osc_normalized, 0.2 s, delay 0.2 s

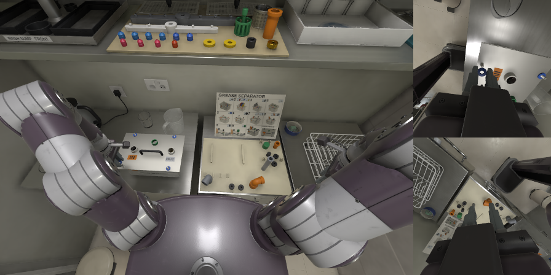R 216 -398 359, 0 0 -100, -75 66 0, 31. L 320 419 218, 1 0 -100, 100 0 1, 21. Base. Camera 12 3 901, 56 2 -83, 3 -100 0

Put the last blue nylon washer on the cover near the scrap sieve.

[0.000, 0.000, 0.000, 0.000, 0.000, 0.000, 0.34, 0.000, -0.003, -0.056, 0.000, 0.000, 0.000, 0.99, 0.000, 0.000, 0.000]
